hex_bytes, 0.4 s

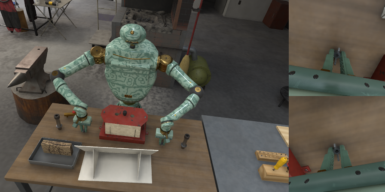R -306 1094 913, 1 100 -1, -100 1 6, 17. L 237 1094 844, 1 100 0, -99 1 12, 17. Base. Camera 1108, 7 63 77, 99 -10 0

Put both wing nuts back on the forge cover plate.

7EE7DD6AD800800800FFF7EE82469F8008007F2FFF800800800
